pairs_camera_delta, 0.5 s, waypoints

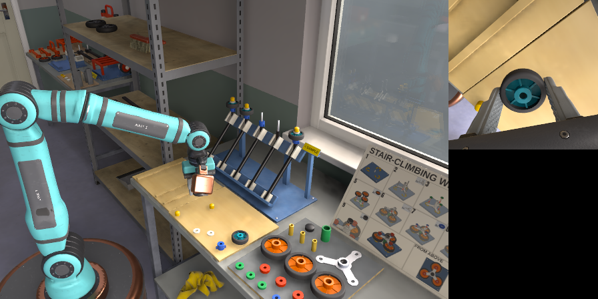R -90 149 1472, 2 87 49, 97 -13 20, 55. Base. Camera 924, -2 -87 -49

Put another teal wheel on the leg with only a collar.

position x=+122 y=-174 z=+15 rotation rx=-0.2 ry=-10.1 rz=-5.7 grip=-11 | base forward=+0 left=+0 turn_left=+0.0
